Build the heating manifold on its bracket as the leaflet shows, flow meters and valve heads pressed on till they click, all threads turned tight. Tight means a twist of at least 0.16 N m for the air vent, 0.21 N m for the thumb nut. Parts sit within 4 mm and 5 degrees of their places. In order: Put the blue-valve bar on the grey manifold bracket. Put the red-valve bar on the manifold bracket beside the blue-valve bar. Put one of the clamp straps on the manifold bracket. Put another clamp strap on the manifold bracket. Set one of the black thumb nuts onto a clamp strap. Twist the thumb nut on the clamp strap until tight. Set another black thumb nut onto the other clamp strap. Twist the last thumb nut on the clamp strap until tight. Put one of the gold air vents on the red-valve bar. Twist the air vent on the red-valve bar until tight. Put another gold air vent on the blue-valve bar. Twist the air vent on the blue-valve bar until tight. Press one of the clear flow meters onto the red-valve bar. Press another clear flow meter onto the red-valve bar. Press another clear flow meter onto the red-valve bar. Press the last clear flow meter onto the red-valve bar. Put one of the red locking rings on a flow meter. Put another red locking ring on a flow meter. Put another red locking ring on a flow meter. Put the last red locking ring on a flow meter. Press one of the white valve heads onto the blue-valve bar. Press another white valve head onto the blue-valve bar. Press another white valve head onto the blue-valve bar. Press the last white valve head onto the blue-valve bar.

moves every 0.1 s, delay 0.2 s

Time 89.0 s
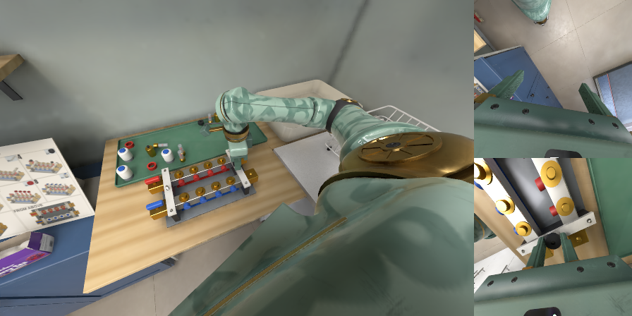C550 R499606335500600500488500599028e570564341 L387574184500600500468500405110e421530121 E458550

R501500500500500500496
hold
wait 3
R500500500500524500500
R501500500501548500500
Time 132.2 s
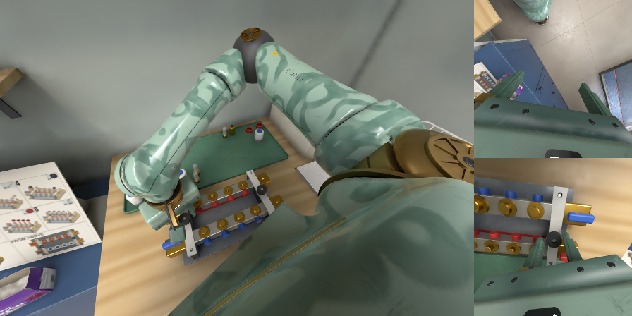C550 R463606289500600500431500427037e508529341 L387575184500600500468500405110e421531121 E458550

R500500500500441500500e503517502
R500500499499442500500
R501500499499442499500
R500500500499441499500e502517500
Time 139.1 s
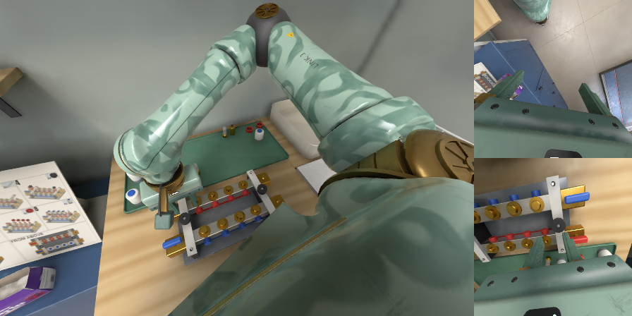C550 R466599296500600500409500459037e516521344 L387575184500600500468500405110e421531122 E458550

R515503550500510499500
R515503550500511500500
R516504550501511500500
R516504550501511500500
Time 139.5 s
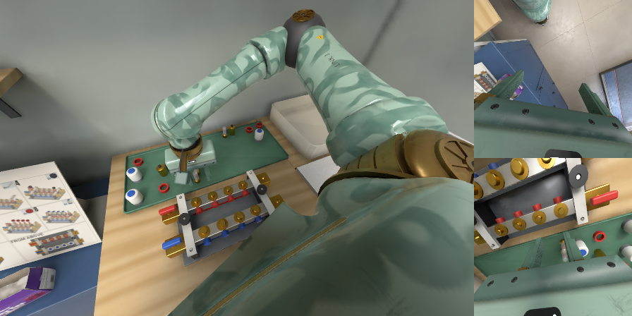C550 R472599317500600499404500473040e534524349 L387575184500600500468500405110e421531121 E458550

R515503549501510499503
R514503549500510499500
R514503549500510500500
R515503550501511500500
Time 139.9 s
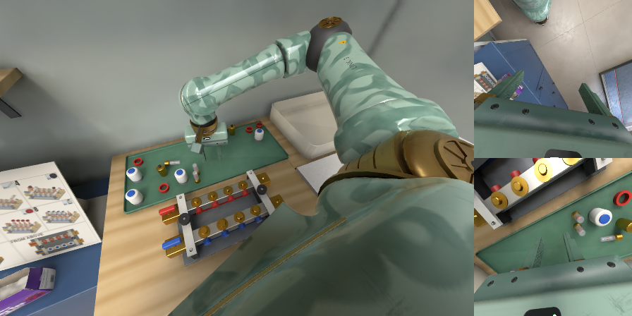C550 R478601338500600499401500489043e547527349 L387575184500600500468500405110e420531121 E458550

R515503551501511500500
R515503550501511500500
R514503549501510500503
R514503550501510500500
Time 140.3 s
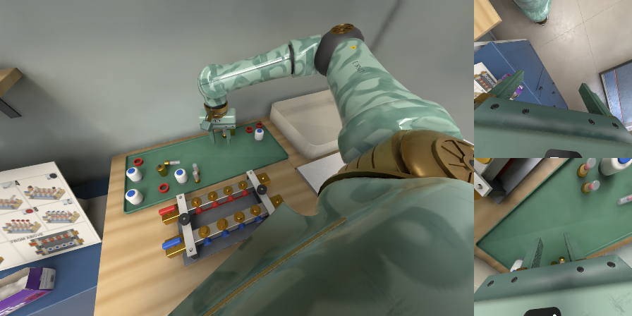C550 R485602359500600499400500504043e554529349 L387575184500600500468500405110e420531121 E458550

R514503550501510500500
R514503550501511500500
R513504546501510500500
R508508532501506500500
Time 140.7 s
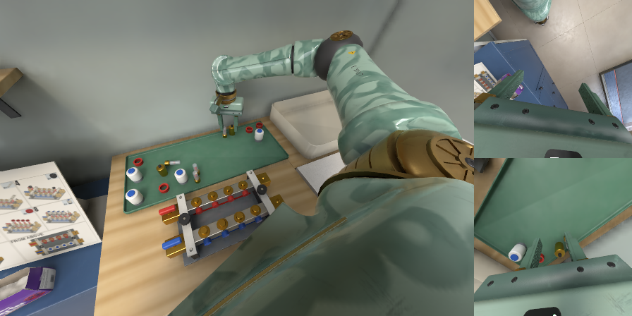C550 R491604380500600499402500519046e554532349 L387575184500600500468500405110e421531121 E458550

R504513516501503500500
R500510505
hold
R499500500
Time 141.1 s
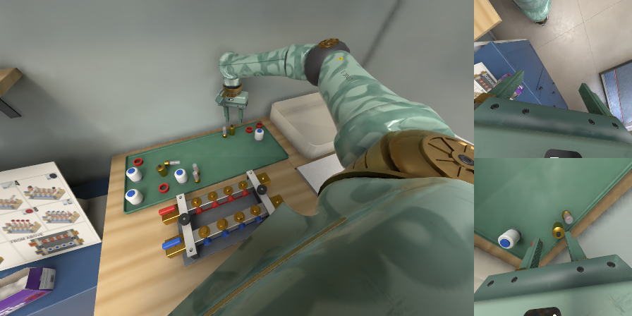C550 R495607394500600499404500529046e550536350 L387575184500600500468500405110e421531121 E458550

hold
R499501500
R496505502
R492510503
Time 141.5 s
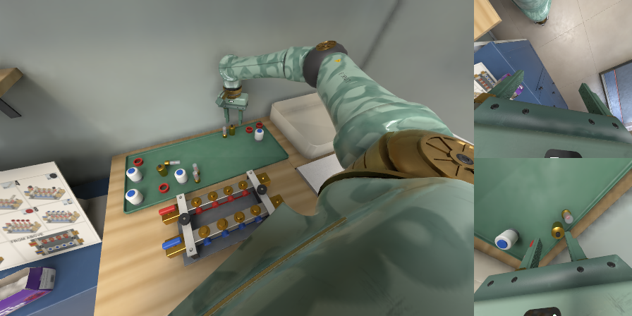C550 R495608395500600500404500529046e550536350 L387575184500600500468500405110e421531121 E458550

R494517502
R498521501
R500521500
R500517500
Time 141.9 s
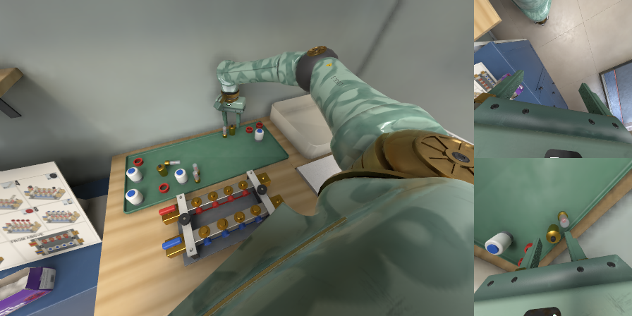C550 R493614396500600500404500529046e546539350 L387575184500600500468500405110e421531121 E458550

R500509500
hold
hold
R501499500500500500495
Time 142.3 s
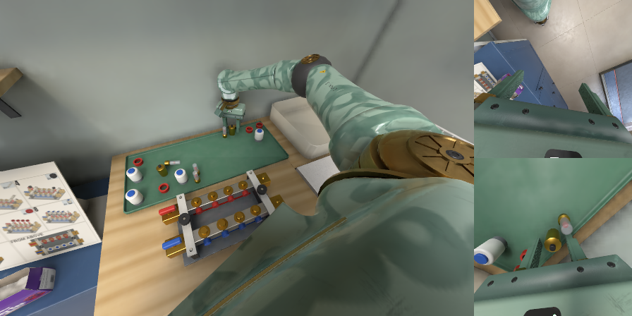C550 R493620396500600500404500529046e545542350 L387575184500600500468500405110e421531121 E458550

hold
R500500500500500500495
R500500499500500500495
R500500499500500500495
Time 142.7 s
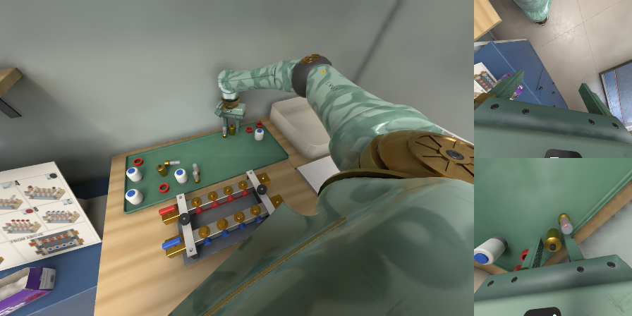C550 R493620396500600500404500529039e545542350 L387575184500600500468500405110e421531121 E458550

R500499500500500500495
R500499500500500500495
R500500500500500500495
hold
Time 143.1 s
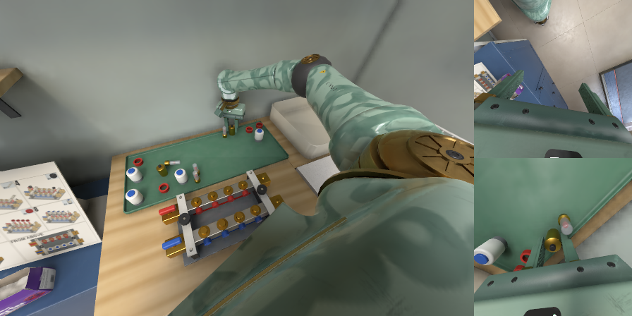C550 R493620396500600500404500529030e545542350 L387575184500600500468500405110e421531121 E458550

hold
R500500500500499500495
hold
R500500500500500500500
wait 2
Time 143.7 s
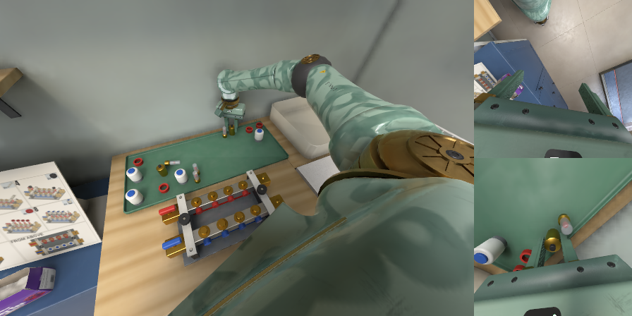C550 R493620396500600500404500529029e545542350 L387575184500600500468500405110e420531121 E458550

R501488499
R502475497
R504464491
R506461485e519476499
R507467485
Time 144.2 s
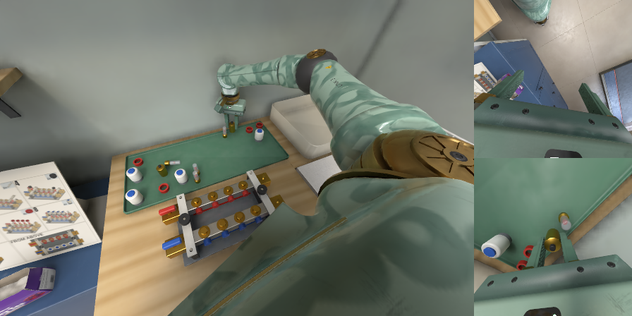C550 R494613395500600500404500529029e547540350 L387575184500600500468500405110e421531121 E458550

R506477487
R504489492
hold
hold
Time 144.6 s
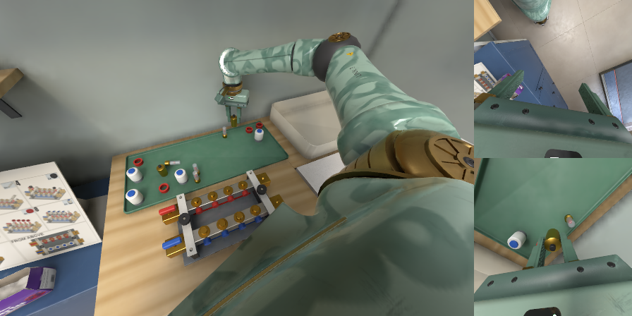C550 R496602389500600500404500528029e554532350 L387575184500600500468500405110e420531121 E458550

hold
B500502500
B498508500
B496516500
B494525500
